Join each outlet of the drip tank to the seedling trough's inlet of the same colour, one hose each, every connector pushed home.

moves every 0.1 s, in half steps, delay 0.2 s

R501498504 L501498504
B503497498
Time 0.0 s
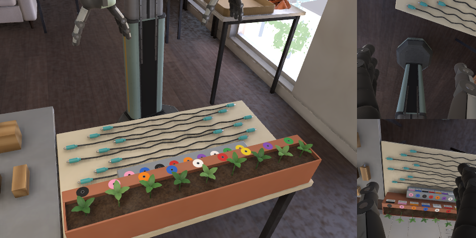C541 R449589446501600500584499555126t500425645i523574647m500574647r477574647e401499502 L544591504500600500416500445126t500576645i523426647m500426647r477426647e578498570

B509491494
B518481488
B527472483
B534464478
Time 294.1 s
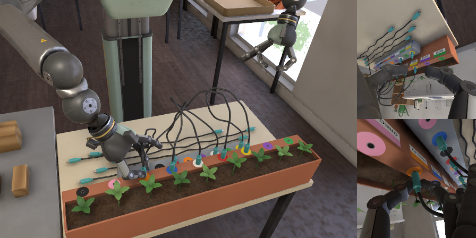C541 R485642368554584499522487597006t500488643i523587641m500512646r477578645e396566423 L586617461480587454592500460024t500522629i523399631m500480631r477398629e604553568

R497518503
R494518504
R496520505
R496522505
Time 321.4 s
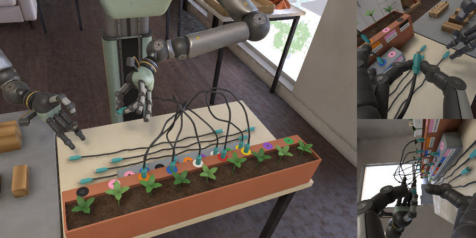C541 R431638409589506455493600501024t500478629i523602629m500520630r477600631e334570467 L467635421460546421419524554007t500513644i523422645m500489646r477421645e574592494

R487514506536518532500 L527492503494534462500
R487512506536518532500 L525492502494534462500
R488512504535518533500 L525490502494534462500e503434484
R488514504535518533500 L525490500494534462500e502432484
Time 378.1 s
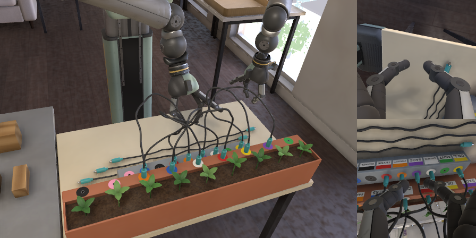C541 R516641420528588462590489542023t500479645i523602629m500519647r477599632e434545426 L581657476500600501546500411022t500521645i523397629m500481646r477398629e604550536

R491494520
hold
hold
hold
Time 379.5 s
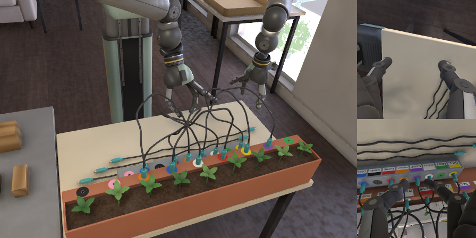C541 R513640427528588462590490541023t500479645i523602629m500519647r477599632e434543426 L581657476500600501546500411096t500555650i523397629m500442651r477398629e604550536

Lt500507497
hold
R494494511e503490503 Lt500499499m500503500
R489488524 L496500501t500494499m500506499
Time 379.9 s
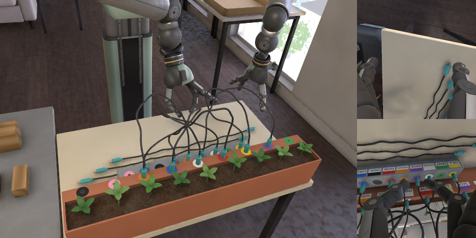C541 R513640427528588462590490541023t500479645i523602629m500519647r477599632e434543426 L581657476500600501546500411126t500574646i523397629m500427647r477398629e604550536

R481480542498498499500 L492500499t500491499m500509499
R471470558496494499500 L490500499t500490499m500510499
R463470557491488501500 L488500498t500491500m500511500
R460474537485478501500e497466508 L486500497t500492500m500511500
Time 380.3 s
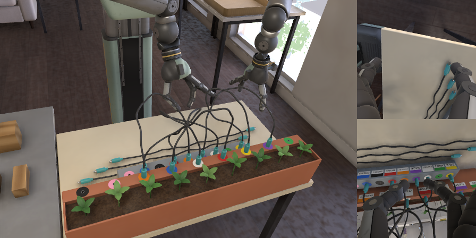C541 R509636436529588462589490543023t500479645i523602629m500519647r477599632e435539427 L580657476500600501546500411111t500566645i523397629m500436647r477398629e604551535

R458480517477468500500e483462505 L485502495t500493500m500511500
R456486499472462501500 L486504493t500494500m500511500
R457488491470460500500 L486506491t500494500m500512498
R455488488470460500500 L488506487t500493500m500512493
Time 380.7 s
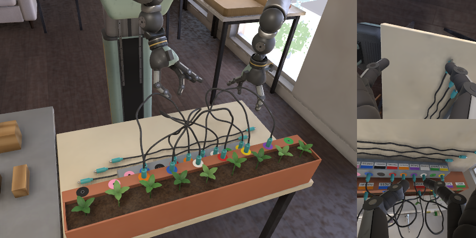C541 R502632440536582456580497560023t500479645i523602629m500519647r477599632e433533428 L578658475501600501546501411093t500558645i523397629m500448647r477398629e604551533

R455488490470460502500 L488506487t500492500m500512489
R458490492472460501500 L489506488t500491499m500511486
R462492493474464501500e364540490 L491506488t500491496m500510490
R467492492478470501500e364544501 L493506489t500491493m500510494
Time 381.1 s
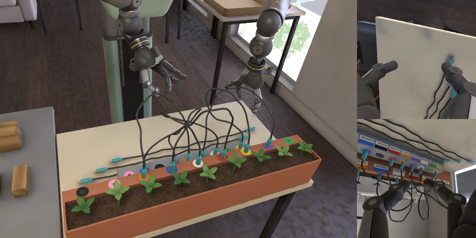C541 R493629437550572452558513580023t500479645i523602629m500519647r477599632e419534425 L576660472501600501546501411070t500551645i523397629m500464638r477398629e603552529

R472492496481474500500 L497506490t500491490m500510498
R475492498483476500500e359574527 L497506490t500490488m500505500
R487490500487482500500e381600530 L496502492t500490489m500505500
R491492497492488499500e405610534 L498504493t500490493m500504500
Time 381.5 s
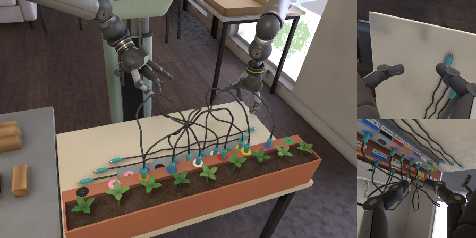C541 R487628436560565454540526588023t500479645i523602629m500519647r477599632e391544425 L575662469501600501546501411047t500540638i523397629m500475631r477398629e602552526

R493498495e447570524 L502504494t500492497
L502504494t500493499
R501496503 L503502492t500494500
Lt500498500
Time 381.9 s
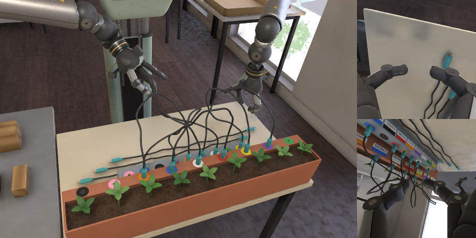C541 R485627435564562455533531589023t500479645i523602629m500519647r477599632e371562430 L575663468501600501546500411031t500529628i523397629m500480631r477398629e601553524

Lt500496499i500502502m500506498r500502502
L497498501t500499500i500501500m500500501r500499500
Lt500499500m500499500
Lt500498501i500499499m500497501
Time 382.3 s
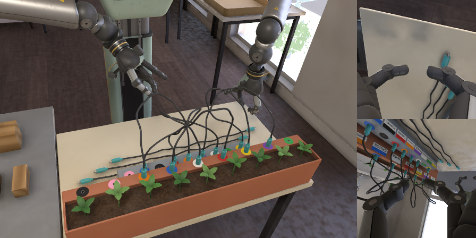C541 R485627435564562455533531589023t500479645i523602629m500519647r477599632e371562430 L575663467501600501546500411024t500524628i523398630m500482630r477398630e601553523

Li500496496
Li500496496
R501498503 L502498501i500496497
Li500496496
Li500497497
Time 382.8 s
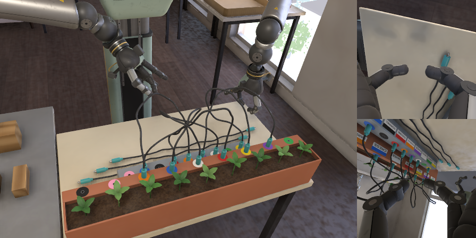C541 R485627435564562455533531589023t500479645i523602629m500519647r477599632e371562430 L575663467501600501546500411025t500523629i523400631m500480631r477398630e601553523

Li500499499
hold
L498500499
L501504492
L507510481
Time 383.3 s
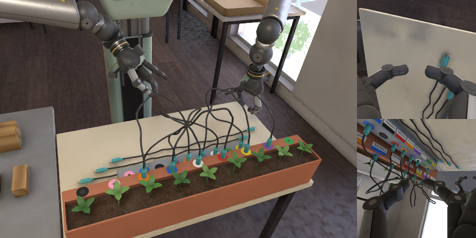C541 R486627435564562455533531589023t500479645i523602629m500519647r477599632e371562430 L575663466501600501546500411024t500522629i523397629m500480631r477398630e601553523

L512518466
L513526456
L515528452
L514526454497500501500
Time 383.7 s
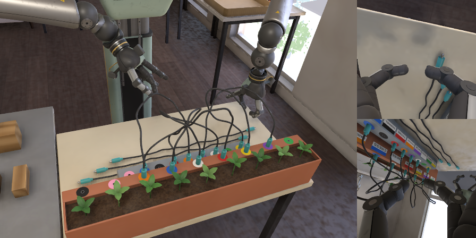C541 R486627435564562455533531589023t500479645i523602629m500519647r477599632e371562430 L577666462501600501546501411024t500522629i523397629m500480631r477398630e600555519

L509516467
L506508483e488500481
L503502492e493498485
hold
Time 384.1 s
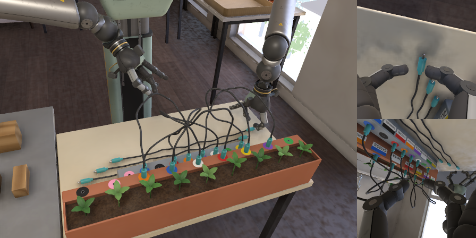C541 R486627435564562455533531589023t500479645i523602629m500519647r477599632e371562430 L581672452500600500546500411024t500522629i523397629m500480631r477398630e596558511

hold
hold
hold
Re494528506
Re487550512
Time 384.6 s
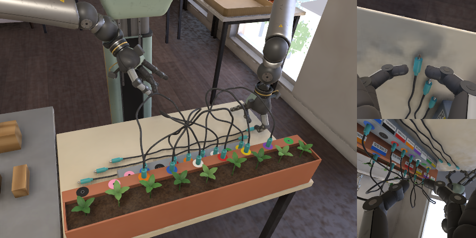C541 R486627435564562455533531589023t500479645i523602629m500519647r477599632e371562430 L581672451500600500546500411024t500522629i523397629m500480631r477398630e596558510

Re486554514
Re490550516
Re492552516
Re494552517
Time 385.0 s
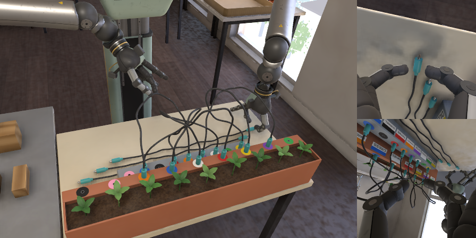C541 R485627435564562455533531589023t500479645i523602629m500519647r477599632e369570432 L581672451500600500546500411024t500522629i523397629m500480631r477398630e596558511

Re496552518
Re497552520
R499498502498502499500e499552521
Re501550522
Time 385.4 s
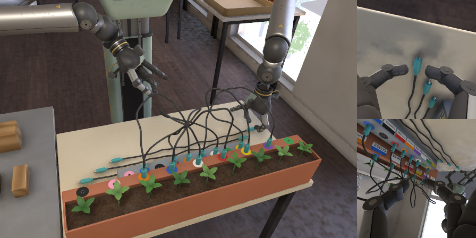C541 R485627435564563455533530589023t500479645i523602629m500519647r477599632e368581436 L581672451500600500546500411024t500522629i523397629m500480631r477398630e596558511

R499498502e503552522
Re506554525
Re508554526
Re512556527
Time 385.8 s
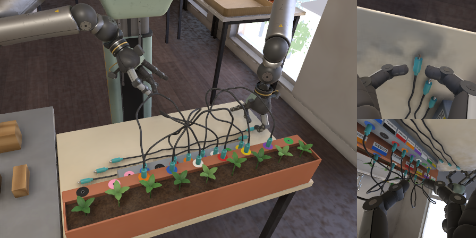C541 R485627435564562454533531589023t500479645i523602629m500519647r477599632e367592441 L581672451500600500546500411024t500522629i523397629m500480631r477398630e596558510

Re515556529
Re518558532
Re522558533
R497498501e526558535
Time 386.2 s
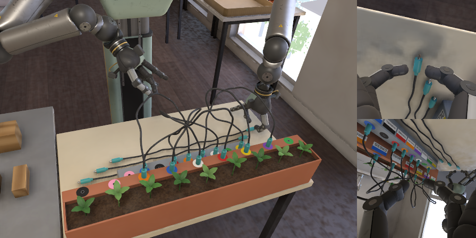C541 R486627435564562455533531589023t500479645i523602629m500519647r477599632e370607449 L581672451500600500546500411024t500522629i523397629m500480631r477398630e596558510

R496498501498498499500e509540535
R492498499496494501500e484522533
R486494497491488501500e472526549
R482490496485480499500e486560593
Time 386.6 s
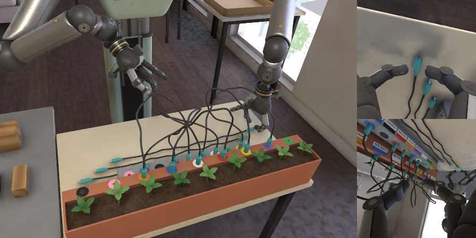C541 R485627435564562455532531589023t500479645i523602629m500519647r477599632e373615455 L581672451500600500546500411024t500522629i523397629m500480631r477398630e596558510

R474492495483476500500e503578618
R468496493481476500500e494552602
R469494491479474499500e471516570
R470492489478472501500e461496544
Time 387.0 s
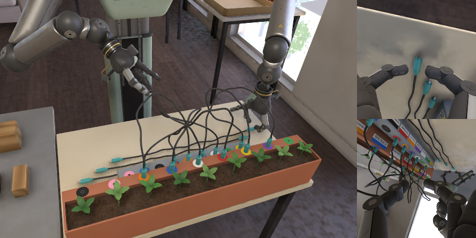C541 R481625434571557460518541590023t500479645i523602629m500519647r477599632e369627476 L581672451500600500546500411024t500522629i523397629m500480631r477398630e596558511

R470490489478470501500e462486531
R471492492479472499500e462482525
R471492492479472499500e464482519
R471490492478470501500e469482510
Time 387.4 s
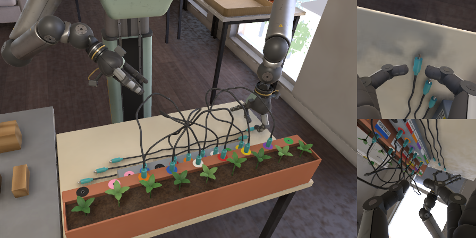C541 R475624431579551467499555584023t500479645i523602629m500519647r477599632e360625484 L581672451500600500546500411024t500522629i523397629m500480631r477398630e596558510

R471492492478470501500e475480504 L499498502
R471492492479472499500e477480500
R471492492479472499500
R471490492479470499500
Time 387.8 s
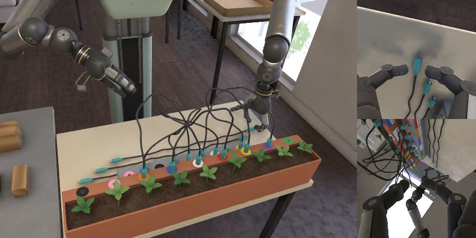C541 R469622429586547477482567572023t500479645i523602629m500519647r477599632e353620486 L581672451500600500546500411024t500522629i523397629m500480631r477398630e596558510

R471490492478470501500
R474490491480472502500
R474490491479472499500
R473492493479470499500
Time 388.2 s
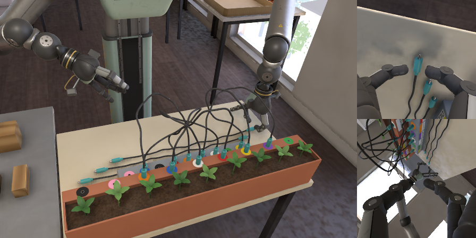C541 R463620427589544488470577557023t500479645i523602629m500519647r477599632e350616484 L581672451500600500546500411024t500522629i523397629m500480631r477398630e596558510

R473492493481472500500
R475490493483474500500
R479492495485478501500
R484494497489484500500
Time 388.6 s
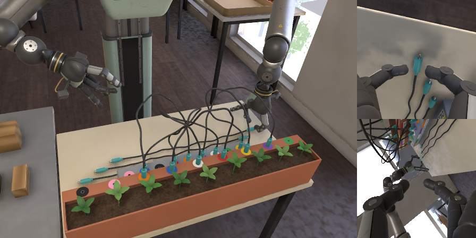C541 R458618425591542501461584537023t500479645i523602629m500519647r477599632e347610479 L581672451500600500546500411024t500522629i523397629m500480631r477398630e596558510

R492496499494490500500
hold
hold
hold
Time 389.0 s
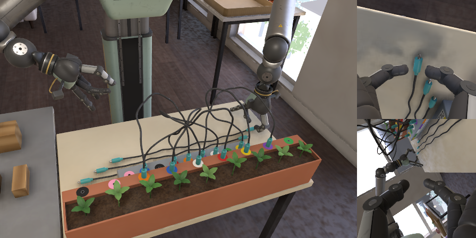C541 R454617424590543509456587524023t500479645i523602629m500519647r477599632e345605475 L581672451500600500546500411024t500522629i523397629m500480631r477398630e596558510

L499502502500504500500
L502506501500508500500
L502508501500508500500
L501510503500506500500
L501510503500506500500
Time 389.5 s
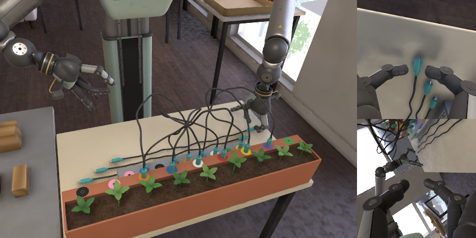C541 R454617424590543509456587524023t500479645i523602629m500519647r477599632e345605475 L581673451500600500543500410024t500522629i523397629m500480631r477398630e596558510

L501510503
L499510502
L499510502
L499510502
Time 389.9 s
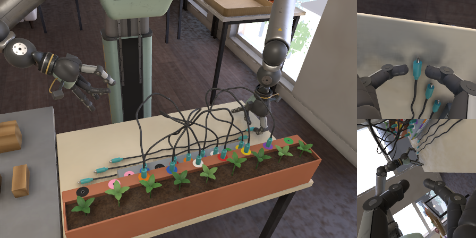C541 R454617424590543509456587524023t500479645i523602629m500519647r477599632e345605475 L581675451500600500540500408024t500522629i523397629m500480631r477398630e595559509

L499510502
L501510503
L499498502
hold
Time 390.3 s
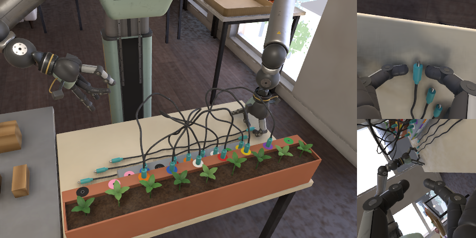C541 R454617424590543509456587524023t500479645i523602629m500519647r477599632e345605475 L581678451500600500540500408024t500522629i523397629m500480631r477398630e595561509

hold
hold
hold
hold
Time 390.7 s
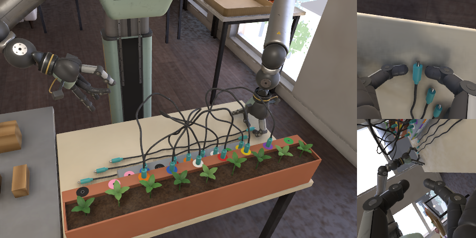C541 R454617424590543509456587524023t500479645i523602629m500519647r477599632e345605475 L581677451500600500540500408024t500522629i523397629m500480631r477398630e595561509

Lt500499500m500501500
Lt500496500m500504500
Lt500495500m500505500
Lm500505500
Lt500496500m500505500
Lt500497500m500505500
Lt500497500m500505500
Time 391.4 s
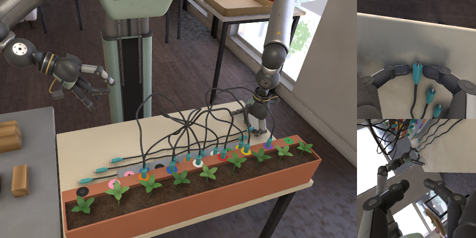C541 R454617424590543509456587524023t500479645i523602629m500519647r477599632e345605475 L581678451500600500540500408017t500518629i523397629m500484631r477398630e595561509

Lt500497500m500505500
L501500503t500499499i500501501m500503498
L501502503t500497497i500505504m500507495r500502502
Lt500494495i500506505m500511492r500506505
Li500506505r500508507
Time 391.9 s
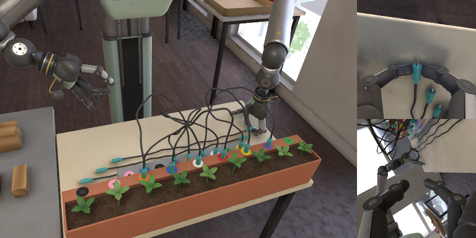C541 R454617424590543509456587524023t500479645i523602629m500519647r477599632e345605475 L581677451500600500540500408010t500516629i523398629m500488631r477398630e595561509

Lt500493497i500506505m500511495r500508506
L500502500i500506505
L500502500i500506505r500508506
Li500506505m500511494r500507506
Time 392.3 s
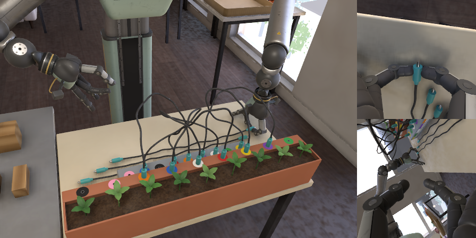C541 R454617424590543509456587524023t500479645i523602629m500519647r477599632e345605475 L581678451500600501540501408008t500515628i523402633m500489629r477402633e595561509

hold
Li500508505
hold
Lt500493496i500507505m500512493
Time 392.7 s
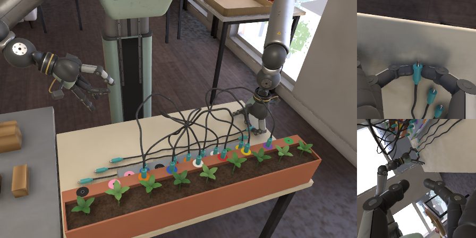C541 R454617424590543509456587524023t500479645i523602629m500519647r477599632e345605475 L581677452499600502540502408008t500515628i523404635m500489630r477404635e594561508

R504498506t500498500m500502500 L501500498t500488492m500519487
R510498508 L501496498t500483489m500525481
R516498514 L497488497m500525481r500507505
R523498519 L491482497t500483489i500506504m500526481
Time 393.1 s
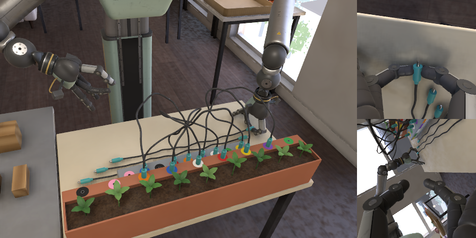C541 R454617424590543509457587524023t500479645i523602629m500519647r477599632e345606475 L581677452499600502540502408007t500515628i523405635m500490630r477405635e594561508

R533500526 L477482492i500505503r500505503
R541500534 L460486486i500504502
R544498537 L447490481i500504502r500502501
R548498538 L439494481i500504502r500504502
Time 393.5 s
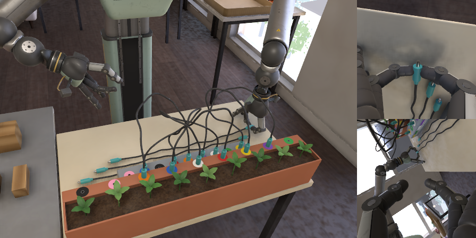C541 R460617428590543509456587524027t500477646i523602629m500521647r477599632e347608474 L579675450500600501540501408006t500514628i523412640m500490630r477411640e594559508

R550498539 L438494484i500505503r500504502
R548500538 L443490495
R550500539e535530491 L452482517i500504502r500504502
R550498539e539530491 L460472541
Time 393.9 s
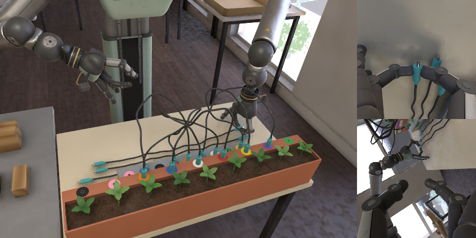C541 R471617437590543509456587524027t500477646i523602629m500521647r477599632e353613473 L565673445500600500540500408006t500514628i523417643m500490630r477416642e590560501

R552498539 L467466556499502502500
R552498539 L469464563501506504500i500501500r500503501e520476533
R550498539 L470468555501514509500
R548498538 L467470539502520513500
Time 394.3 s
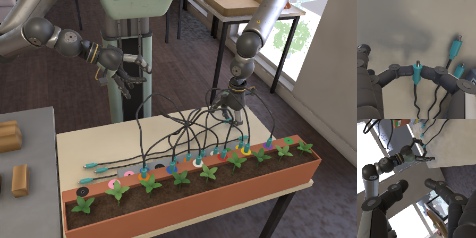C541 R481618444590543509456587524027t500477646i523602629m500521647r477599632e359618472 L557668453500600500539500408006t500514628i523420645m500490630r477419644e592557505

R548500538 L465474528503526516500i500501500r500502501
R551500537 L465476522502530518500
R548502534 L463478521502532520500
R546504533498500499500 L464478519501532522500
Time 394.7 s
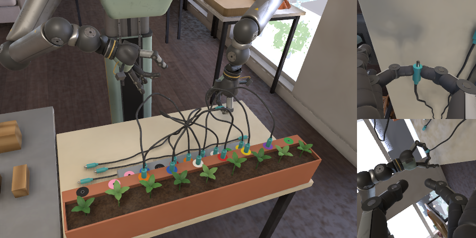C541 R493618453590543509456587524027t500477646i523602629m500521647r477599632e371624469 L548661462490599502523504403006t500514628i523422645m500490630r477422645e596554512

R543508528e548528502 L465474515501532522500
R541514521e547526506 L467468510502532520500
R538520513 L470462502502532520500
R535524510 L472456496502532520500
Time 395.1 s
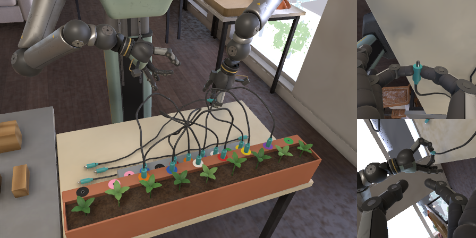C541 R503619459590543509456587523027t500477646i523602629m500521647r477599632e378628469 L541657465477597505501506400006t500514628i523422645m500490630r477423645e597553514

R532526507 L473452493502530520500
R530524504 L472448490502532520500
R526522505 L474450491502532520500e481474474
R520518505 L475456491502528518500
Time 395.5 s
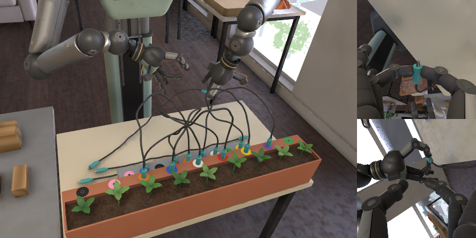C541 R511624461590543509456587524027t500477646i523602629m500521647r477599632e386633472 L535648465466593513477505403006t500514628i523422645m500490630r477423646e597550513

R514512503 L479464493501522515500
R508508501 L487474495500516511500
R504504501 L492486497
R501500503 L496494501501502503500
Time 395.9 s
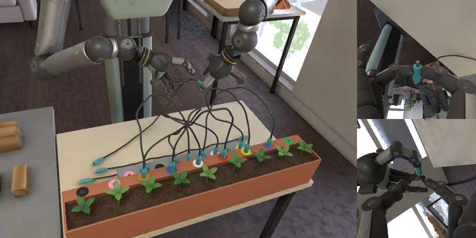C541 R516629462590543509456587523027t500477646i523602629m500521647r477599632e389635475 L530638462457588522456501410006t500514628i523422645m500490630r477423646e594545508

hold
hold
R509504503499500497500
R522510504499498496500
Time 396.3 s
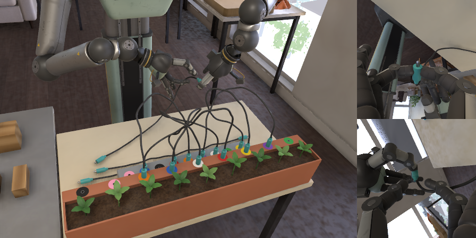C541 R517629462590543508456587524027t500477646i523602629m500521647r477599632e390635475 L529636462456586524453500412006t500514628i523422645m500490630r477423646e593545507

R528512504499498496500
R528512504498498495500
R522510504
R516506503
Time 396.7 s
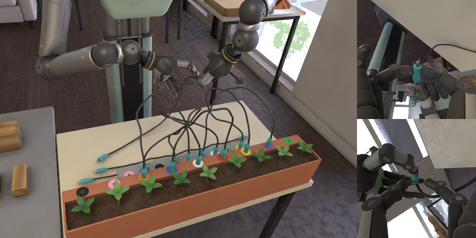C541 R521631462591541509458588523027t500477646i523602629m500521647r477599632e393636477 L529636462456586524453500412006t500514628i523422645m500490630r477423646e593545507

hold
hold
hold
hold
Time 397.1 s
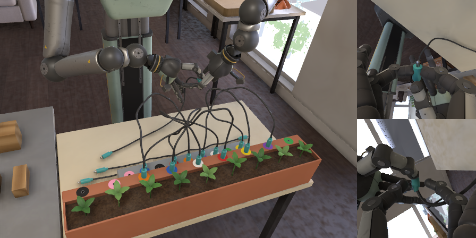C541 R525633463591540509459589522027t500477646i523603629m500521647r477599632e395637478 L529636462456586524453500412006t500514628i523422645m500490630r477423646e593545507

R499500502t500503500m500498500r500503497
R502502501t500506500m500495500
Rt500507500m500495500
Rt500506500m500494500
Rt500507500m500494500
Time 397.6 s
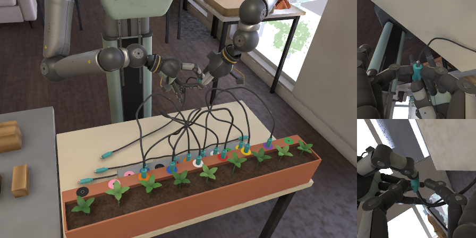C541 R525633462591540509459589522023t500479646i523603629m500520647r477599632e396637478 L529636462456586524453500412006t500514628i523422645m500490630r477423646e593545507

Rt500502500m500494500
Rt500501499m500494500
Rt500503499m500499500
Rt500510496i500499501m500490495r500503498
